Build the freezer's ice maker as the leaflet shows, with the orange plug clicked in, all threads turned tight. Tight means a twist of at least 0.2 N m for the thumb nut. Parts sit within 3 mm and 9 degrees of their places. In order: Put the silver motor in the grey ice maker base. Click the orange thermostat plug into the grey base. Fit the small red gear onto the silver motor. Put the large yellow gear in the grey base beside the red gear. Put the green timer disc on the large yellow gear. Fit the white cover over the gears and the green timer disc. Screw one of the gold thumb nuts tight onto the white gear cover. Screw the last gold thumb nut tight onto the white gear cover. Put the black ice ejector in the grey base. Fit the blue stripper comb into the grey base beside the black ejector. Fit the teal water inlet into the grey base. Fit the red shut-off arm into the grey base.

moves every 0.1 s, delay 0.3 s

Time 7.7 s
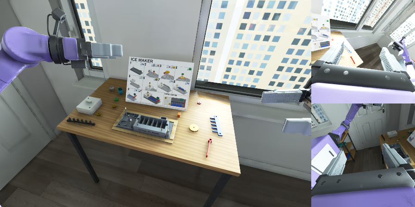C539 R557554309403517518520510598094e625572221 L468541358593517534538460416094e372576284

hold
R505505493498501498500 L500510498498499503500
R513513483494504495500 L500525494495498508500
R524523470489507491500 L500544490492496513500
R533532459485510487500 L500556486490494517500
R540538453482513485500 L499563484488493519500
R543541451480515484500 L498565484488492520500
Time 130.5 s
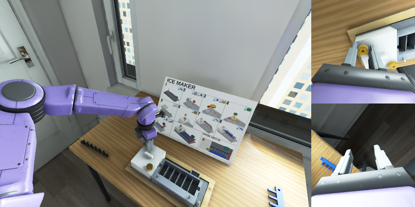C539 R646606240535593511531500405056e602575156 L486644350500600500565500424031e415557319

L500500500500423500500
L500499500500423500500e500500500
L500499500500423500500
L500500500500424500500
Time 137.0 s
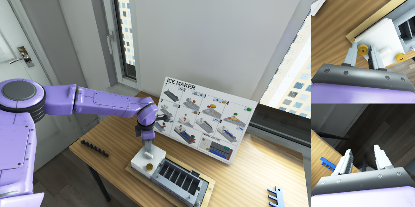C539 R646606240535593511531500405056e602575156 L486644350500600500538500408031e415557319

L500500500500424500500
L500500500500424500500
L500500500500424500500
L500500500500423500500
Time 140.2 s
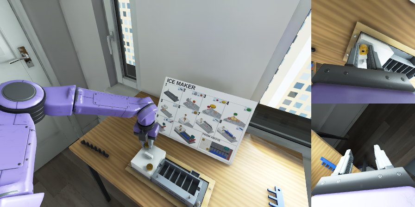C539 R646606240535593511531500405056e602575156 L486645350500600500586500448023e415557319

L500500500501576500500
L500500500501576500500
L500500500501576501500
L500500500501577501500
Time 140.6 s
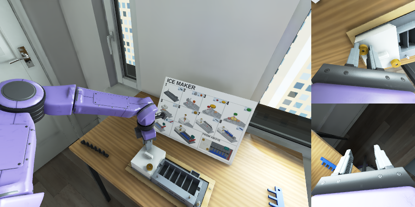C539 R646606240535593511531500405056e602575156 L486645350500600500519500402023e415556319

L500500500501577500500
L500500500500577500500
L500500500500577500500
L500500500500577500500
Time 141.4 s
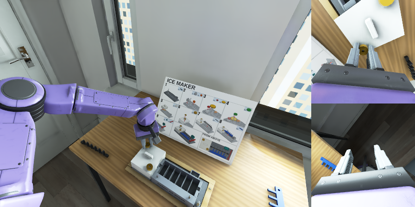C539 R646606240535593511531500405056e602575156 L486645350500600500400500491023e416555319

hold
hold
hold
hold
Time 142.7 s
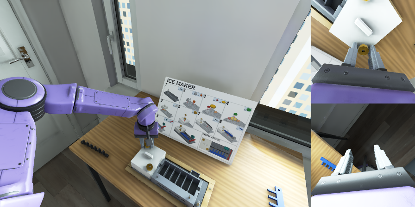C539 R646606240535593511531500405056e602575156 L486645350500600500402500481031e416555319

L500499500500424500500
L500499500500424500500
L499500500501424500500
L499500500501424500500
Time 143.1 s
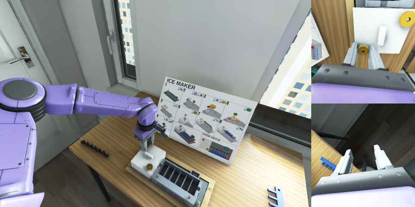C539 R646606240535593511531500405056e602575156 L486645350500600500448500414031e416556319

L500500499500423500500
L500500500500423499500
L500500500500423499500
L500500500500424500500
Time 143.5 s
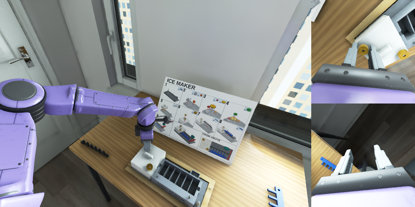C539 R646606240535593511531500405056e602575156 L486645350500600500528500404031e415556319

L500500500500424500500
L500500500500424500500
L500500500500423500500
L500500500500423500500
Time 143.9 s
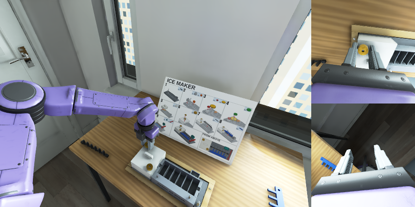C539 R646606240535593511531500405056e602575156 L486645350500600500590500457031e415557319

L500500500500423500500
L500500500500424500500e500500500
L500500500500424500500
L500500500500424500500
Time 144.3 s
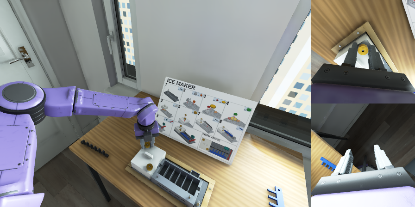C539 R646606240535593511531500405056e602575156 L486645350500600500592500538031e414559319

L500500500500423500500
L499500500500427500500
L499500500500446500500
hold
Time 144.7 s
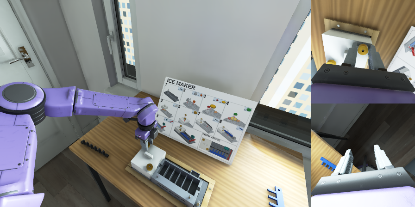C539 R646606240535593511531500405056e602575156 L486645350500600500534500594031e414559319

hold
L500500500500497500469
hold
L500500500
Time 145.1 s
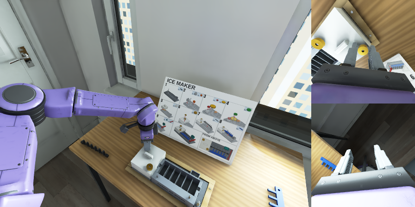C539 R646606240535593511531500405056e602575156 L486645350500600500488500599031e414560319

hold
L500500500500504500500
L500500500500523500500
L500500500500546500500
L500500500500565500500
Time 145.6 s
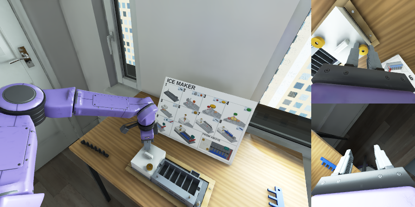C539 R646606240535593511531500405056e602575156 L486645350500600500488500599024e414560319

L500500500500573500500
L500500500500576500500
L500500500500576500500
L500500500500577500500
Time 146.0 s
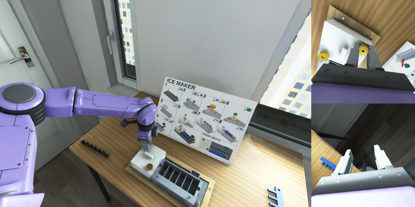C539 R646606240535593511531500405056e602575156 L486645350500600500543500590024e414559319

L500500499500576500500
L500500500500577500500
L500500500500576500500
L500500500500577500500
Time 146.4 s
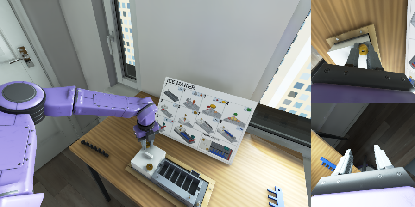C539 R646606240535593511531500405056e602575156 L486645350500600500596500529023e415558319

L500500500500576500500
L500500500500577500500
L500500500500577500500
L500500500500577500500
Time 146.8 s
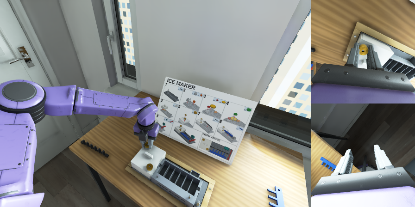C539 R646606240535593511531500405056e602575156 L486645350500600500586500448023e415557319

L500500500500576500500
L500500500500576500500
L500500500500576500500
L500500500500577500500
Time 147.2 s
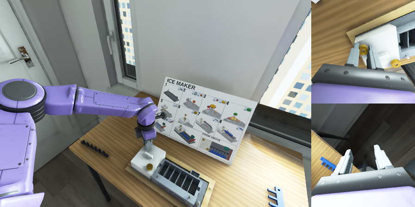C539 R646606240535593511531500405056e602575156 L486645350500600500519500402023e416556319

L500500500500577500500
L500500500500577500500
L500500500500577500500
L500500500500577500500
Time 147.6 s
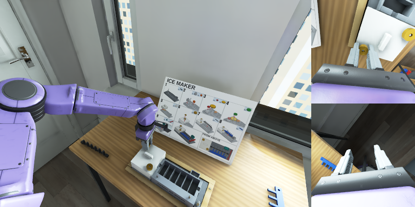C539 R646606240535593511531500405056e602575156 L486645350500600500440500420023e416555319

L500500500500577500500
L500500500500576500500
L500500500500572500500
L500500500500553500500
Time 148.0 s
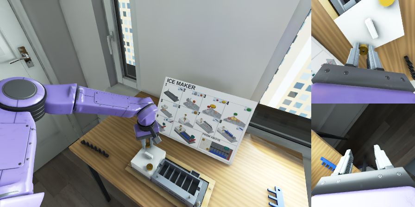C539 R646606240535593511531500405056e602575156 L486645350500600500400500491023e416555319

L500500500500531500500
hold
hold
hold
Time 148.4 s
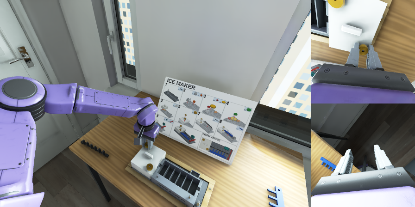C539 R646606240535593511531500405056e602575156 L486645350500600500415500553023e417555319

hold
L500500500500478500510
L500500500500456500508
L500500500500437500500
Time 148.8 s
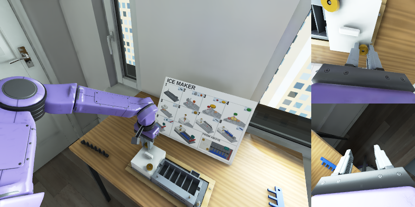C539 R646606240535593511531500405056e602575156 L486645350500600500417500556023e417555319

L500500500500431500500
L500500500500429500500
L500500500500428500500
L500500500501428500500
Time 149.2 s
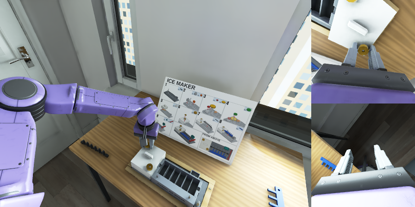C539 R646606240535593511531500405056e602575156 L486645350500600500400500505031e416555319

L500500500501428500500
L500500500501428500500
L500500500500428499500
L500500500500428499500
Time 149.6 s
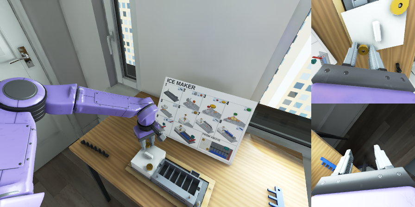C539 R646606240535593511531500405056e602575156 L486645350499600500426500433031e416556319

L500500500500432499500
L500500500500450500500
L500500500500471500500
hold
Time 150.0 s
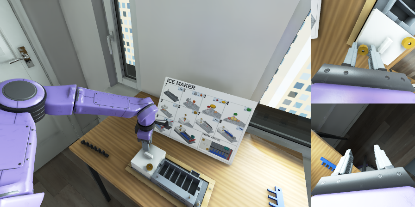C539 R646606240535593511531500405056e602575156 L486645350500600500494500400031e416556319

L500500500500497500469
hold
hold
hold
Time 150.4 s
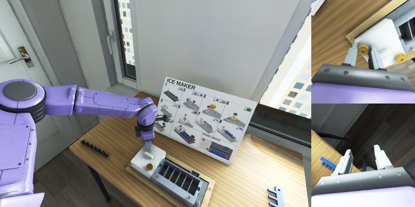C539 R646606240535593511531500405056e602575156 L486645350500600500520500402023e415557319

L499500500500504500500
L499500500500520500500
L499500500500540500500
L499500500500556500500
L499500500500564500500
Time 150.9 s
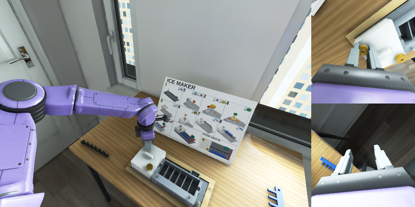C539 R646606240535593511531500405056e602575156 L486645350500600500515500401023e415557319

L500500500500566500500
L500500500500567500500
L500500500500567500500
L500500500500567500500
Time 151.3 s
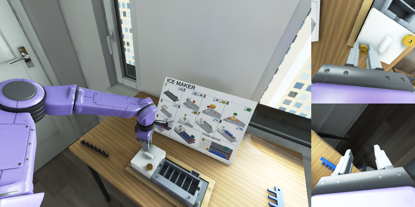C539 R646606240535593511531500405056e602575156 L486645350500600500453500412023e416556319

L500500500500566500500
L500500500501564500500
L500500500501547500500
L500500500500529500500
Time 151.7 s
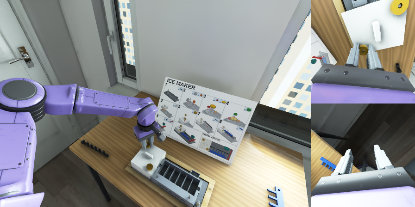C539 R646606240535593511531500405056e602575156 L486645350500600500407500464023e416556319

hold
hold
hold
hold
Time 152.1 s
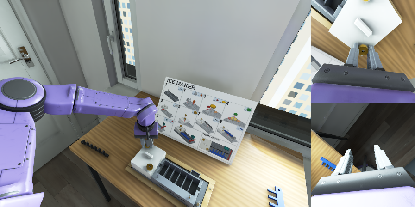C539 R646606240535593511531500405056e602575156 L486645350500600500400500504025e416555319

L500500500500500500510
L500500500500500500505
hold
hold
L500492500
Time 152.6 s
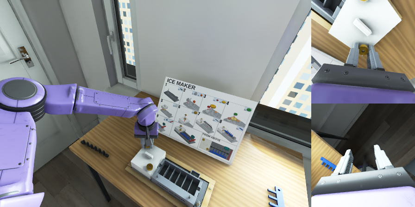C539 R646606240535593511531500405056e602575156 L486645350500600500400500505035e416555319

L499479500
L490470501503496499500
L474468504507487498500
L455477506510478497500
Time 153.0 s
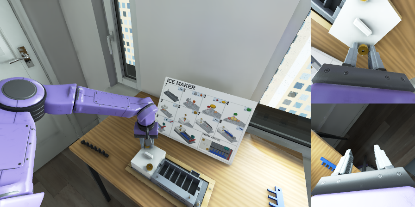C539 R646606240535593511531500405056e602575156 L486643350500600500400500505030e416554318

L441490509512471495500
L434502509511468495503
L432510509509466495500
L432512507505466496500
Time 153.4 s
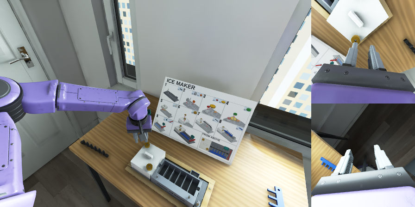C539 R646606240535593511531500405056e602575157 L475635352502600509401503487030e403552311

L431513507502465496500
L430513505498465497500
L429514505494465498500
L430514503490466498500
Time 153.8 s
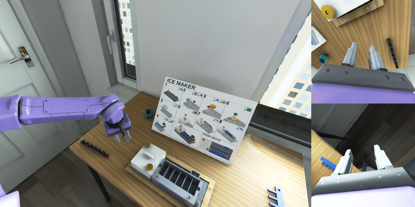C539 R646606240535593511531500405056e602575156 L454638355503598518413511453033e385561300

L431516503486466499500
L440519501486471499500
L455523501489478500500
L472522500493486500500
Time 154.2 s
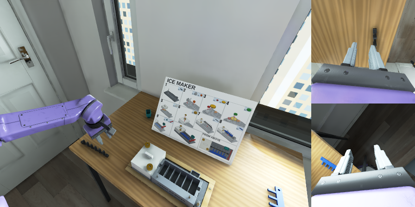C539 R647606240535593511531500405056e602575156 L432642357501599510436509423033e376573290

L486516500
hold
L498502500
L499500500500500501500
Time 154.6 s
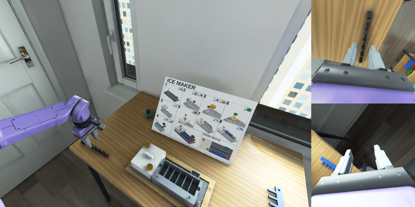C539 R647606240535593511531500405056e602575156 L420649357501600500453501412033e375576288

hold
hold
L499510500500501500500
L498519501
L498527501
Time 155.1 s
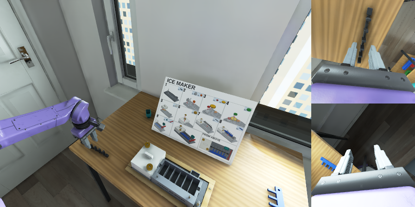C539 R647606240535593511531500405056e602575156 L420649357500600500454500411033e375576289

L499527501
L500520500
hold
hold
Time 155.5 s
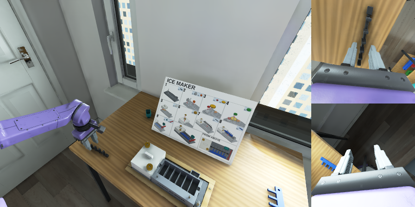C539 R646606240535593511531500405056e602575156 L419655357500600500453500412033e376574291

hold
hold
L500500500500500500467
hold
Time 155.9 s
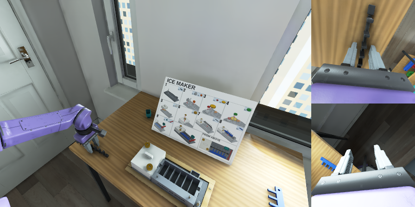C539 R646606240535593511531500405056e602575156 L419659357500600500453500412033e376574291

hold
hold
hold
hold
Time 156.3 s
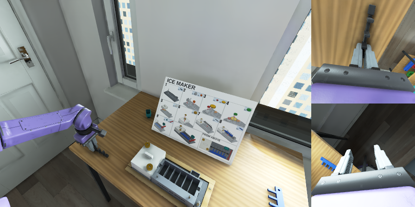C539 R646606240535593511531500405056e602575156 L419659357500600500453500412011e376574291

L500486500
L501471500
L510456496
L521450491500501500500
L538457484
L551468480500502500500
L561481476
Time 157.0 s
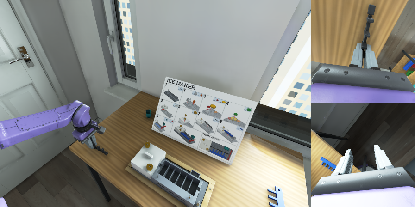C539 R647606240536593511531500405056e602575156 L421650356500600500453500412011e375575288

L565489474499502500500
L567492473
L568494472499502499500
L568494473500502499500
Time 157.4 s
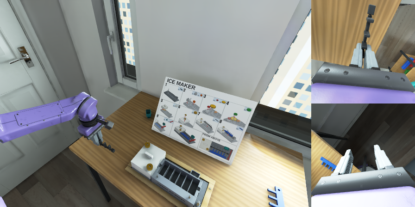C539 R646606240536593511531500405056e602575156 L436640350499600501452500413011e379567293

L568495473500502499500
L568495473500502499500
L569495472
L569494472499502498500
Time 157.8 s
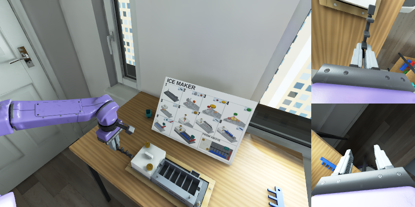C539 R646606240536593511531500405056e602575156 L457637342499600500450499413011e390557303

L569494473
L568494473499502499500
L568495473500502499500
L568495473500502499500
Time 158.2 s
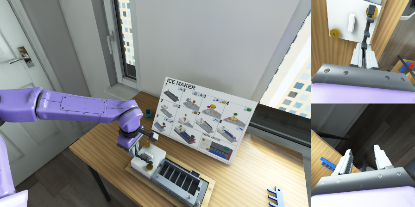C539 R646606240536593511531500405056e602575156 L478636333499600500448500414011e405551312

L568498473
L565507475500502499500
L557519477
L540529485
